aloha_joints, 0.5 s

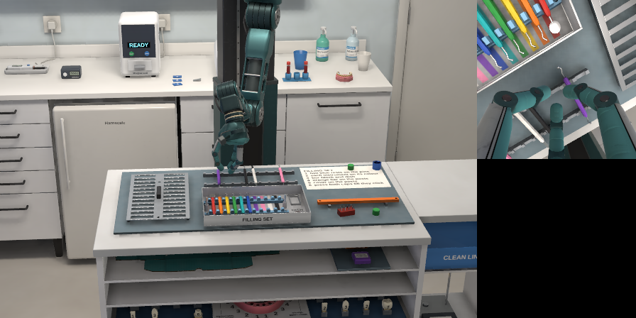R joints 36 19 113 24 -102 134, 434 -230 87, -3 -18 -98, -95 -30 8, 21, tips 0 -18 152, 17 10 153, -16 9 152. Torso joints 715. Base. Camera 2624 -856 1139, -87 26 -41, 29 96 0
[0.624, 0.326, 1.975, 0.414, -1.779, 2.340, 0.14, 0.000, -0.018, 0.152, 0.017, 0.010, 0.153, -0.016, 0.009, 0.152, 0.715, 0.000, 0.000, 0.000]

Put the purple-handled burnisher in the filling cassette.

[0.787, 0.259, 2.088, 0.546, -1.891, 2.302, 0.14, 0.000, -0.018, 0.152, 0.017, 0.010, 0.153, -0.016, 0.009, 0.152, 0.715, 0.000, 0.000, 0.000]
